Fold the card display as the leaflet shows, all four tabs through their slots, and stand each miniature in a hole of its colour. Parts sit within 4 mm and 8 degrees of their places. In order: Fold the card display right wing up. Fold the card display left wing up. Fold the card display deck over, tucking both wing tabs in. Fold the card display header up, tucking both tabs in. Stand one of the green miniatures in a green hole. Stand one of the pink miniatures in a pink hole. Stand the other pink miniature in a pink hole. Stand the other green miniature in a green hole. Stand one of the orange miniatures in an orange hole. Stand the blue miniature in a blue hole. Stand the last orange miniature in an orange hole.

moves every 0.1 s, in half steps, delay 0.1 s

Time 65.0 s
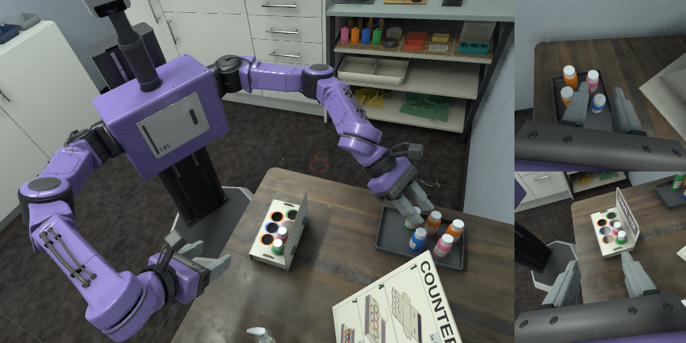C548 R455643326539564566587499450060e372614346 L568660347555562445429500429034e522641458

L558518462
L533514479
hold
hold
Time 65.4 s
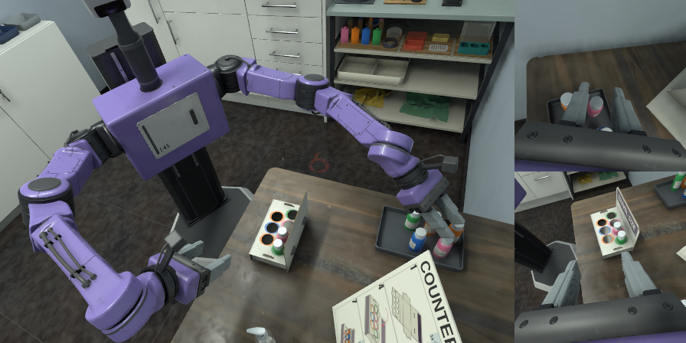C548 R455643326539564566587499450060e372614346 L580664340553562443427500432034e516641447

hold
L499500499
hold
L499508499
L499522496
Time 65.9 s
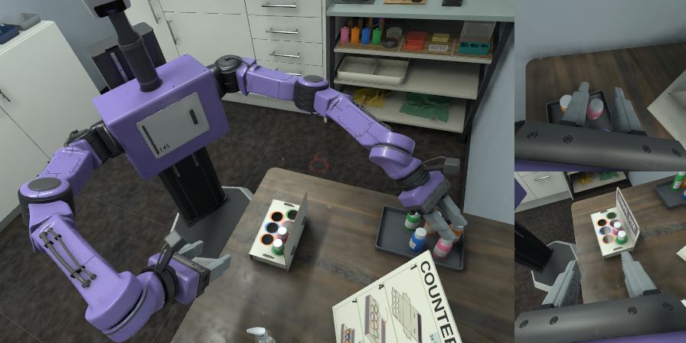C548 R455643326539564566587500450060e372614346 L580664340554562443427500432034e516641447

L499534496
L500540497
L501538499
L500530500
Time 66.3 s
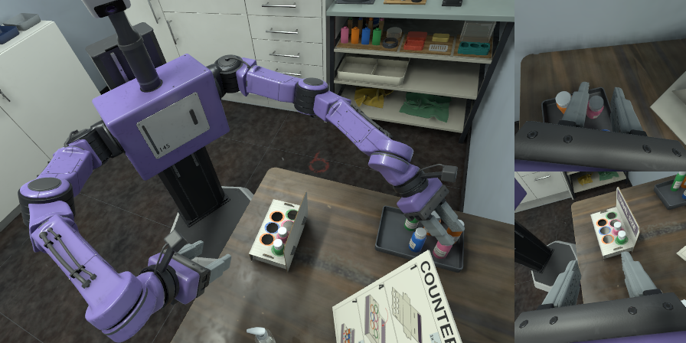C548 R455643326539564566587500450060e372614346 L580670339554562443427500432034e516644446

L500520500
L500512500
L500506500
hold
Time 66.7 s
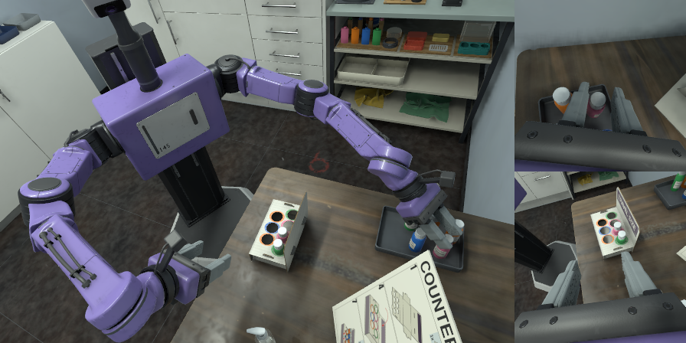C548 R455643326539564566587500450060e372614346 L580673339554562443427500432034e516645446

hold
hold
L500500500500500500466
hold
hold
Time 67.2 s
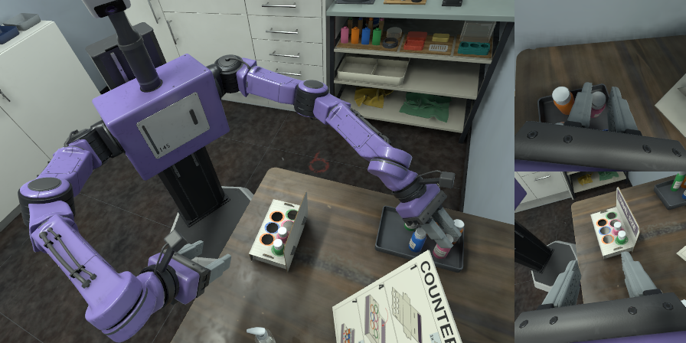C548 R455643326539564566587499450060e372614346 L580673339554562443427500432021e516645446

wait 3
L500472500e499494499
L499440501e500482494
L497402503
L487384507
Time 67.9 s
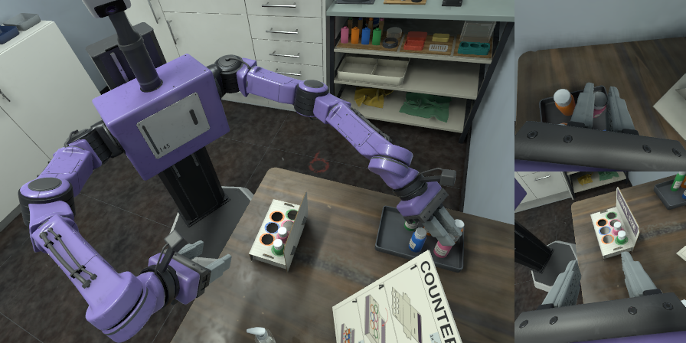C548 R455643326539564566587500450060e372614346 L580668339554562443427500432021e515643446

L462392524500496500500
L432418542500490500500
L406454561500486500500
L390482571501482501500
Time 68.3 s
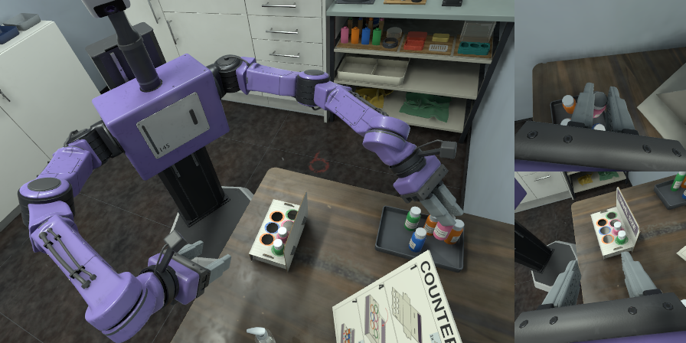C548 R455643326539564566587500450060e372614346 L575652342555562443428500430021e518637450

L383500575501482501500
L381504575501482501500
L381506575501482501500
L381504575501480501500e508486534
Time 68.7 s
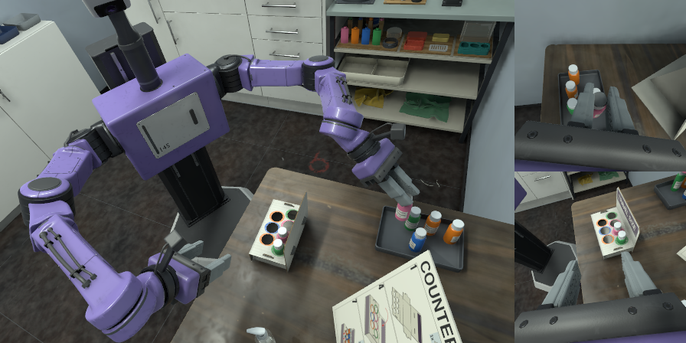C548 R455643326539564566587500450060e372614346 L556649354560561449435500424021e524636464

L381504575501480501500
L381504572501480501500
L382502574501482501500
L382502574501482501500
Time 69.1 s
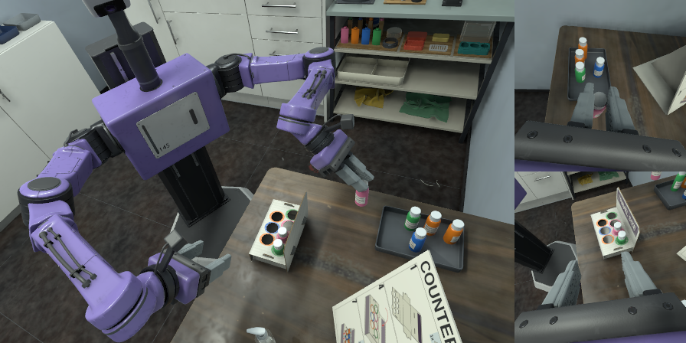C548 R455643326539564566587500450060e372614346 L536650367565561456444500417021e525633470

L379502574501480501500
L378504567501480501500
L375504544501480501500
L377504512501482501500
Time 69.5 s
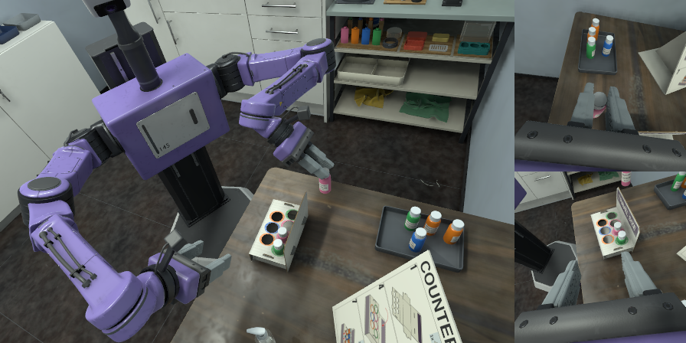C548 R455643326539564566587500450060e372614346 L516650379570561463453499412021e524626469

L396504459501484501500
L420508416501488501500
L446524393501492501500
L463542399
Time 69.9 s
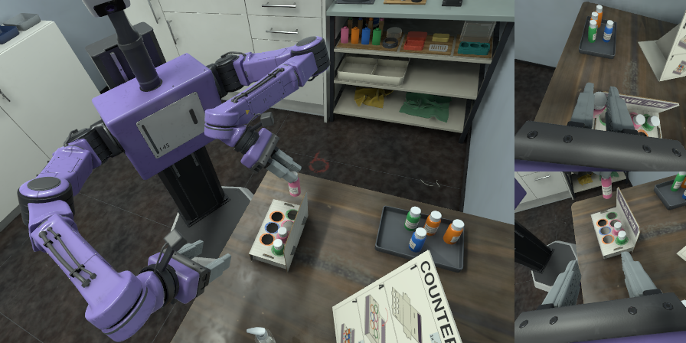C548 R455643326539564566587499450060e372614346 L497651374573562471463500407021e513617448

L478554429
L489554460
L496540484
hold
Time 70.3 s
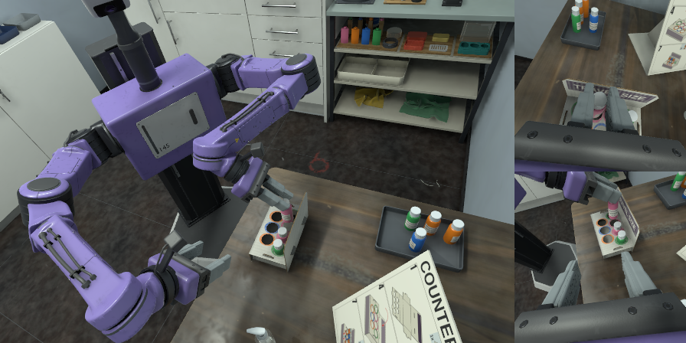C548 R455643326539564566587500450060e372614346 L493659362573562472464500407021e509623440

hold
hold
hold
L499504501500502500500e500512497
L499510501
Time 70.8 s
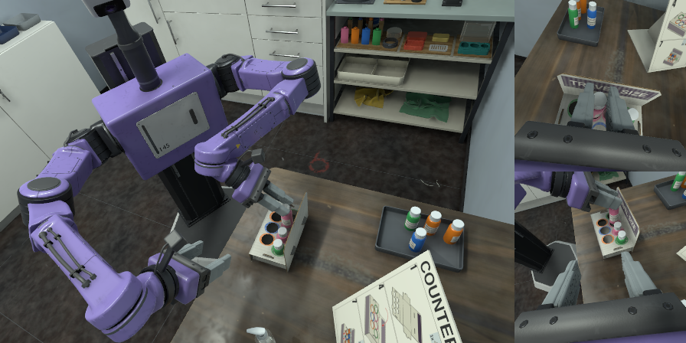C548 R455643326539564566587499450060e372614346 L493661362573562471463500407021e509623440

L499518501
L500522500
L500532500
L500540500
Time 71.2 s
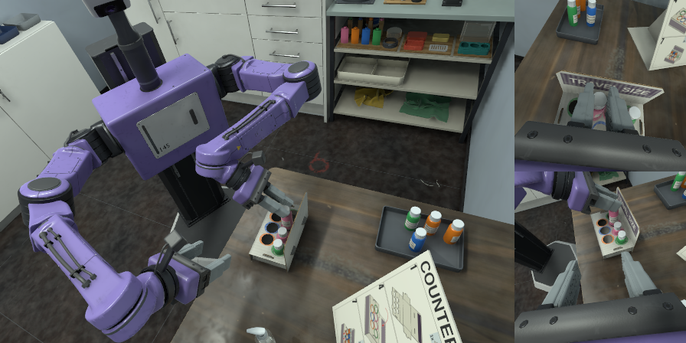C548 R455643326539564566587499450060e372614346 L493664362572562471462500407021e510627439

L500544500
L500542500
L500534500
L499526501
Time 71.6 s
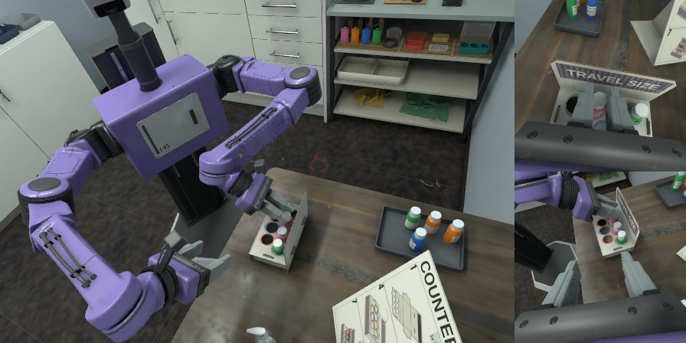C548 R455643326539564566587500450060e372614346 L493670362572562471462500407021e510630439

L499516501
L500508500500502500510
L500504500500500500507
hold
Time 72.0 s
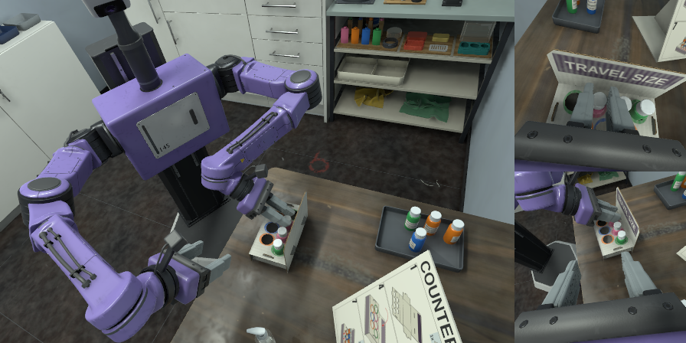C548 R455643326539564566587499450060e372614346 L493674362572562470462500407030e510632439

hold
hold
hold
L500470500
L501442507500502500500
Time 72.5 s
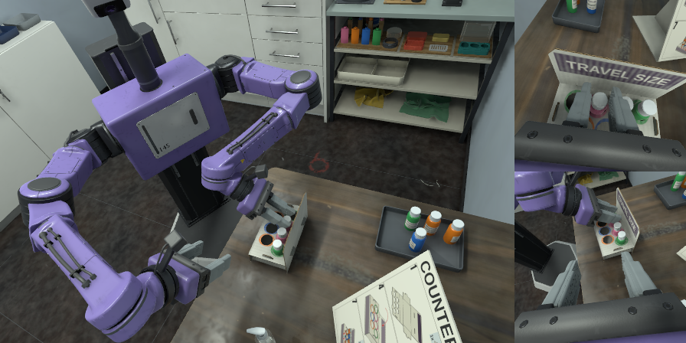C548 R455643326539564566587500450060e372614346 L493674362573562471462500407028e510632439

L510426535500506500500
L521434572500510500500
L536456605500514500500
L551474615500516500503
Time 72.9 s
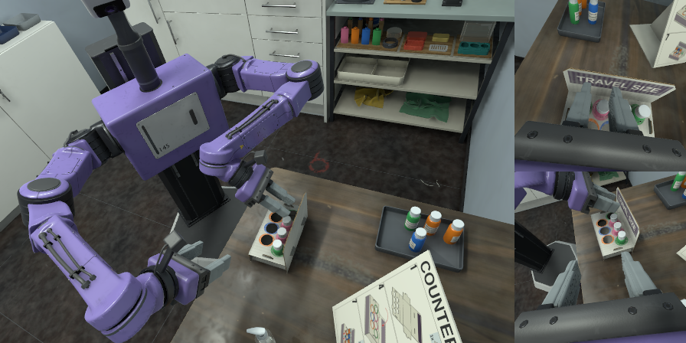C548 R455643326539564566587499450060e372614346 L494663369571562468459500409028e516625449

L578490597501518499500
L603496562501518499500
L623498514500518500500
L630500479500518500503
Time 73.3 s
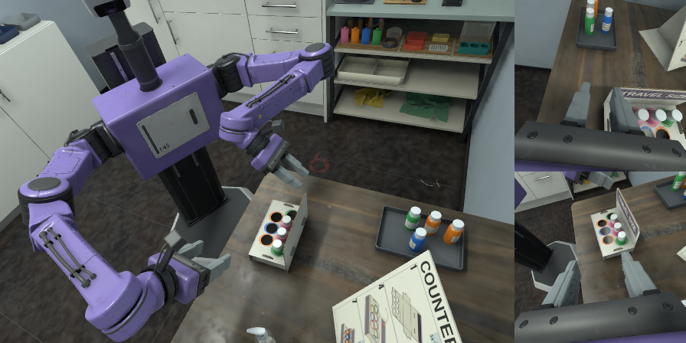C548 R455643326539564566587499450060e372614346 L505660383568562461450500413031e524628467

L633500456500520500500e508544554
L632498446500520500500e505538537
L632498443500520500500e503532520
L632498443500520500500e501524507
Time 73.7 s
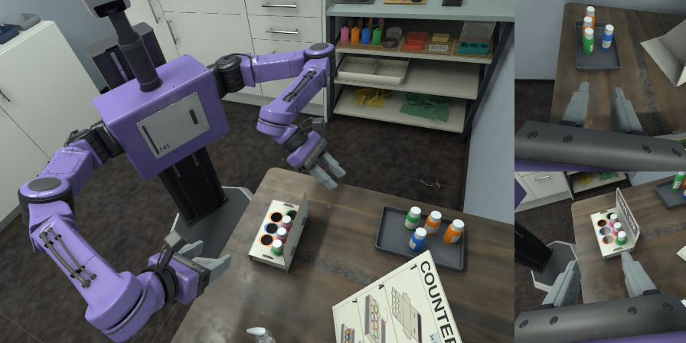C548 R455643326539564566587499450060e372614346 L530660376562563453440500420034e526637480

L631500445499520499500
L629500443499520499500
L625506445499520499500
L615512449499518499500
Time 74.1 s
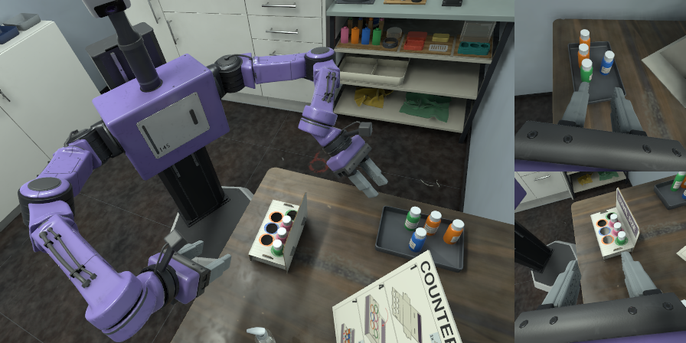C548 R455643326539564566587499450060e372614346 L550660368557563448432501426034e526639479

L594518458
L570520468497506500500
L540514481
hold
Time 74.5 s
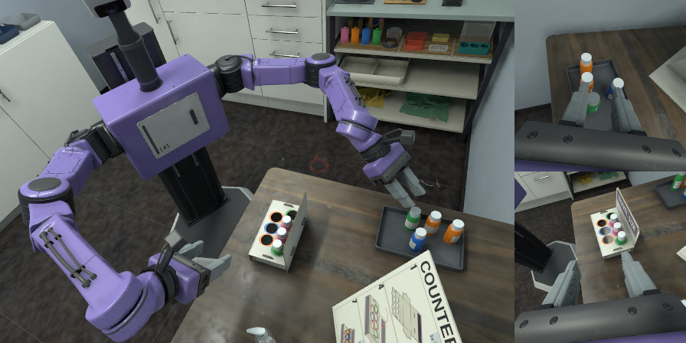C548 R455643326539564566587500450060e372614346 L567663360553563443427500432034e526641473

L503504497
hold
hold
L500514500
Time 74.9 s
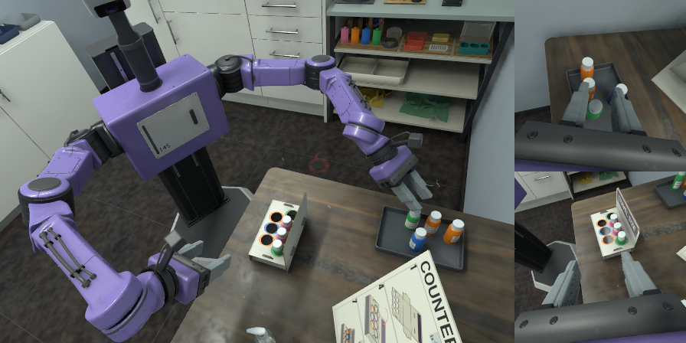C548 R455643326539564566587499450060e372614346 L569664359553562442426500432034e526642472

L500528500
L500540500
L500540500
L500534500
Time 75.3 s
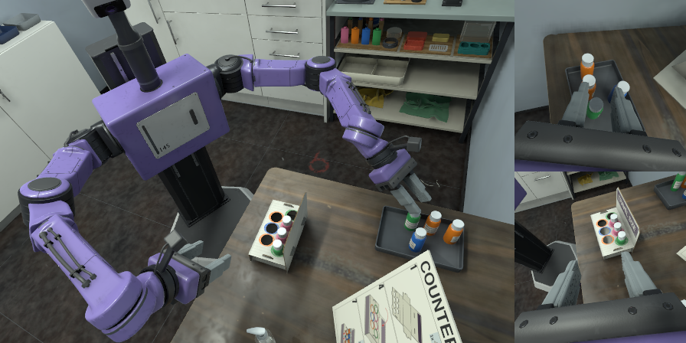C548 R455643326539564566587500450060e372614346 L569668359553562442426500432034e526643473

L500526500
L500516500
L500510500
hold
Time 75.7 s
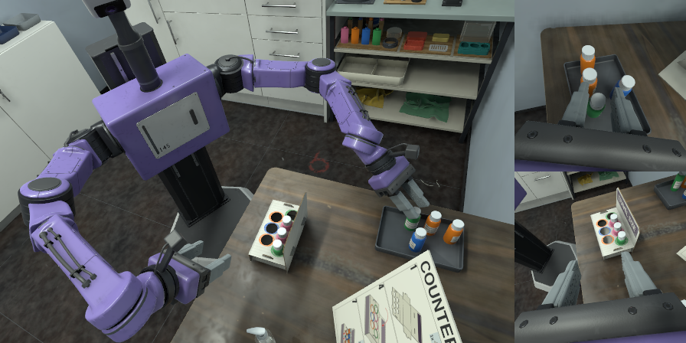C548 R455643326539564566587500450060e372614346 L570673359553562442426500432034e525645473

hold
L500500500500500500466
hold
hold
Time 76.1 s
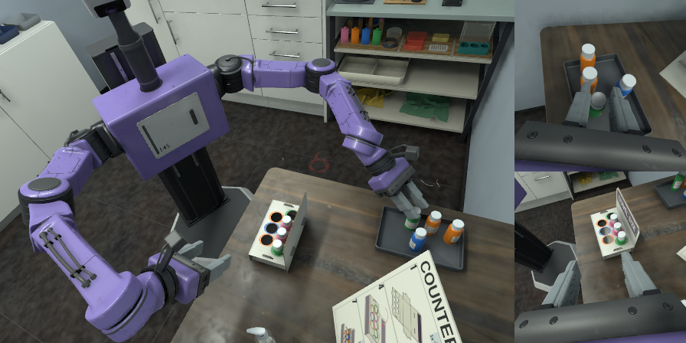C548 R455643326539564566587500450060e372614346 L570673359553562442426500432021e525645473

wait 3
L499472501e500496500
L499442501e501484493
L496404501e502468490
L487386504500498500500e501456493
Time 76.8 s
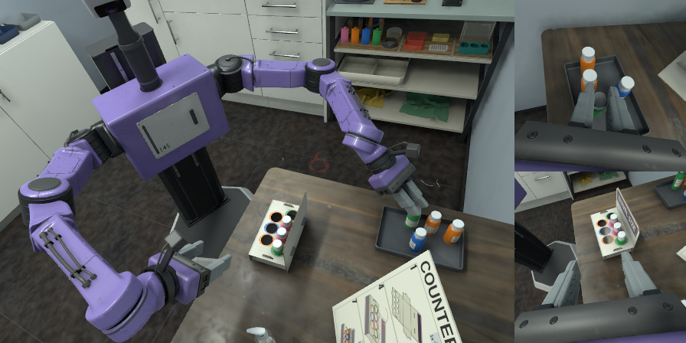C548 R455643326539564566587500450060e372614346 L570670359553562442426500432021e526644473

L460394517500492500500e501456501
L428418532500484500500e503464511
L401454544501480501500e503472523
L384478550501478501500e503476525
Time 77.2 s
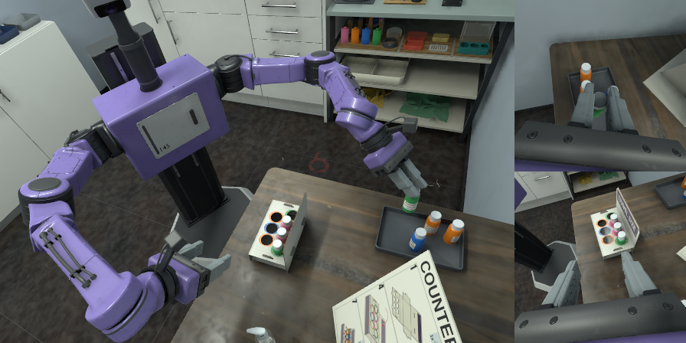C548 R455643326539564566587500450060e372614346 L564652361555562444429500430021e526638473

L376496554501478501500e501480518
L374500554501476499500
L375504555501476501500
L372502555501476501500
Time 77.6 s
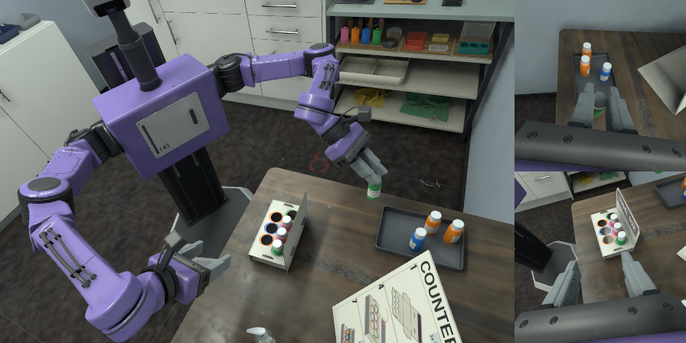C548 R455643326539564566587500450060e372614346 L544650370562562452438500421021e526634477

L372502555501478501500
L371502554501478501500
L372502550500476500500
L372504538501476501500
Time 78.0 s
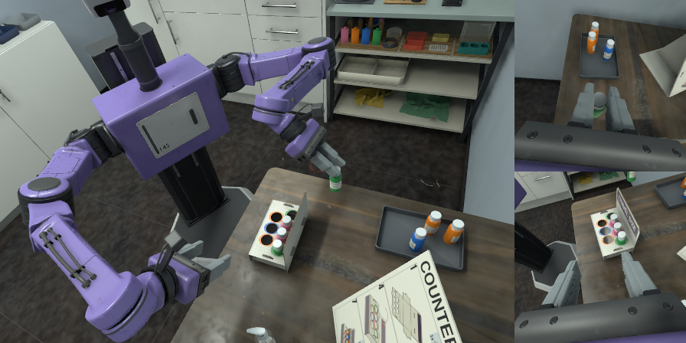C548 R455643326539564566587500450060e372614346 L523650379567562460449500414021e525628474

L380504503503478500500
L394510464503480500500
L423524430
L450542418
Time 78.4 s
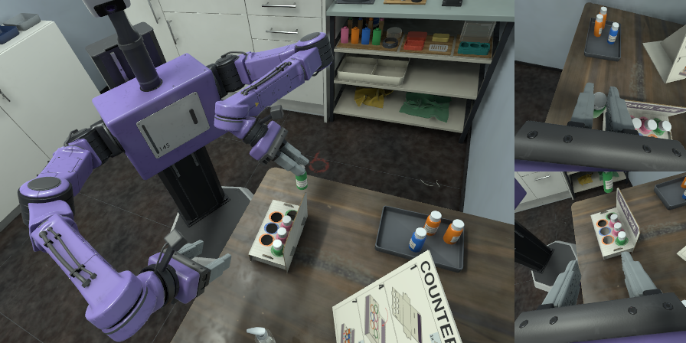C548 R455643326539564566587499450060e372614346 L502650382572563469460501408021e519618460

L475554438
L489554463
L497540486
hold
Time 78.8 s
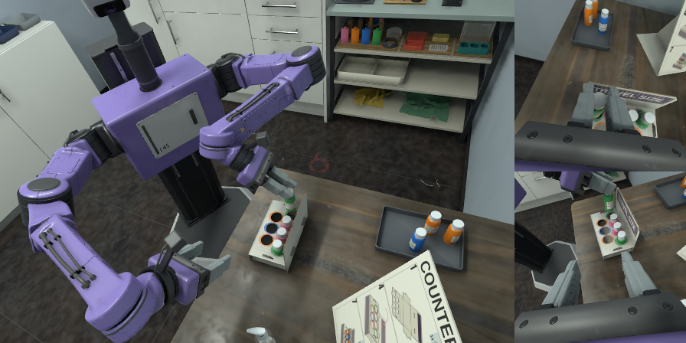C548 R455643326539564566587500450060e372614346 L496658371573563472463501407021e514620447

hold
hold
hold
L500506500
L500512500499502501500
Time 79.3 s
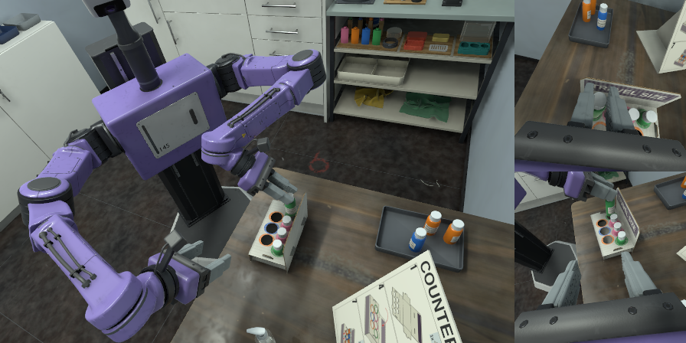C548 R455643326539564566587500450060e372614346 L496661370572563471463501407021e514622446

L500518500
L500522500
L500530500
L500540500e501532493
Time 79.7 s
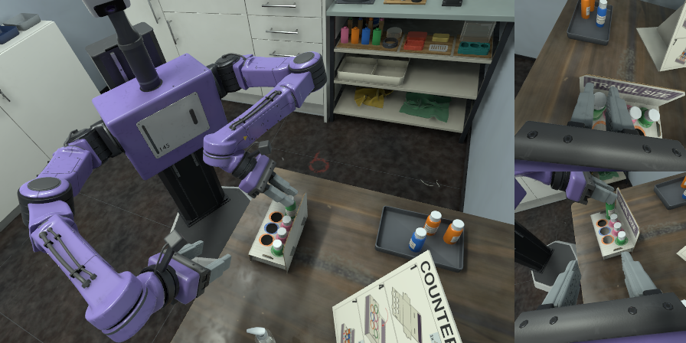C548 R455643326539564566587500450060e372614346 L496664370572563470462500408021e514624447

L499544501e501534493
L500542500e503526497
L500534500e501516499
L499526501e500514497
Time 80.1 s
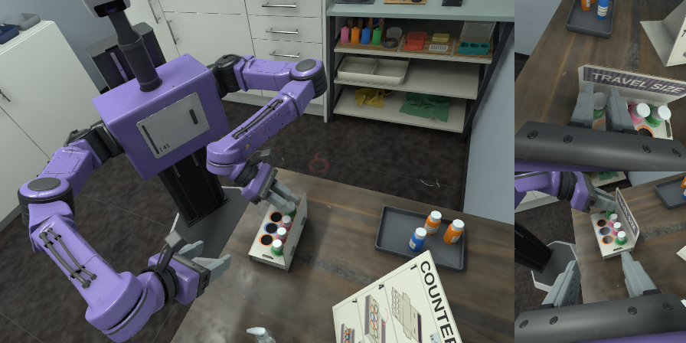C548 R455643326539564566587500450060e372614346 L496672370572563471462500407021e515629446

L499514501
L500508500499500499510
L500504500500500500507
hold
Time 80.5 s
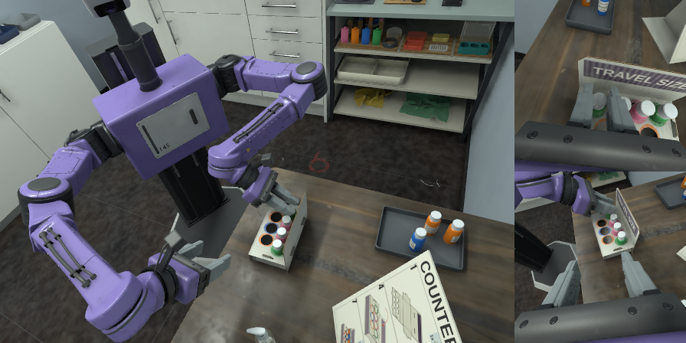C548 R455643326539564566587499450060e372614346 L496674370572563470462500407031e515630446

L500500500500500500500
hold
hold
L500474500
L500448506
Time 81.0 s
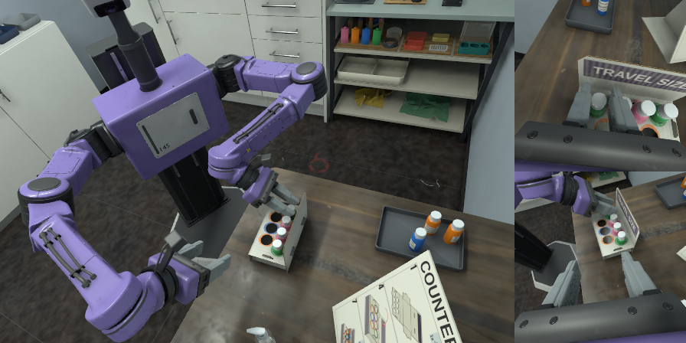C548 R455643326539564566587500450060e372614346 L496674370572563470462500407028e515630446

L507430530500504500500
L516432560500506500500
L540450584500510500500
L561470585500514500503
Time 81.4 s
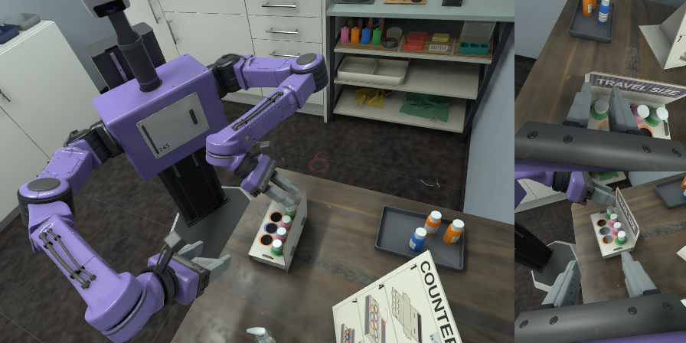C548 R455643326539564566587500450060e372614346 L497664374571563469460500408028e517625450

L591488553501516499500
L610496512501516499500
L622500476501516499500
L623500457499516499500
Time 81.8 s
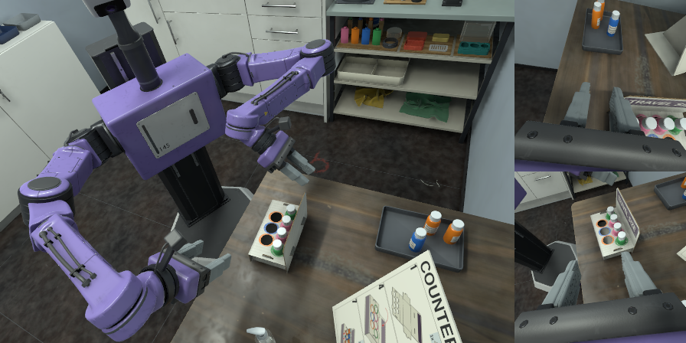C548 R455643326539564566587499450060e372614346 L512660383568563462451500413031e525630473

L623498452499516499500
L623498449499516499503e505536526
L623498449499516499500
L622498447499518499500
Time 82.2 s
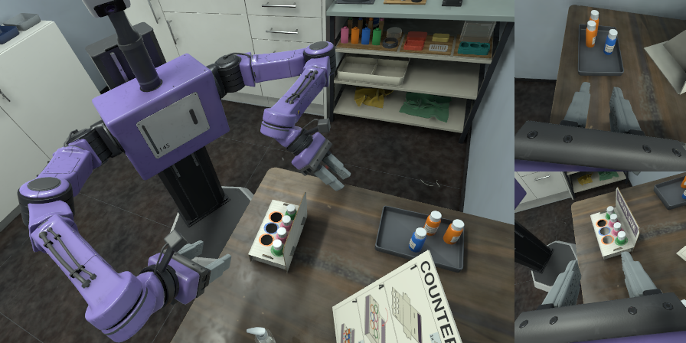C548 R455643326539564566587499450060e372614346 L531660376565562457445500417034e526634477

L623498449499518499500
L623498449499518499500
L621500449499516499500
L619502447497516500500
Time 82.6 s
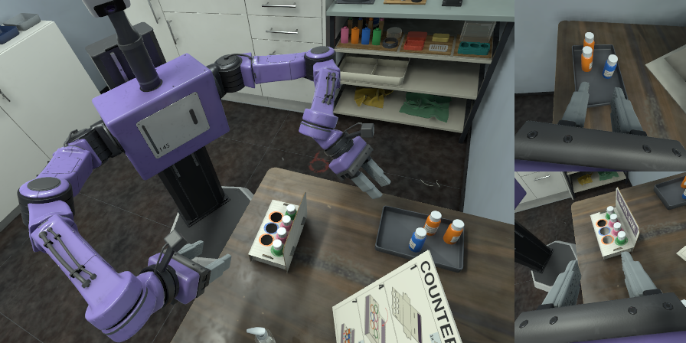C548 R455643326539564566587499450060e372614346 L551660367561562451437501423034e526638477

L614508450497516500500
L606514454499514499500e491522453
L587518463497510497500e490520456
L562520472
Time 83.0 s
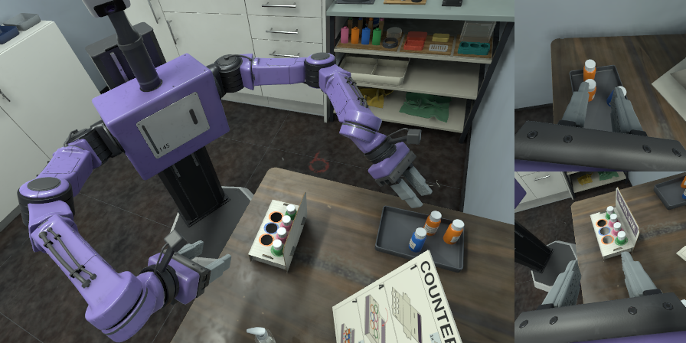C548 R455643326539564566587499450060e372614346 L571661359556562445430500429034e525640470

L534514483
L516506493
L503502497
L499500499500500500500
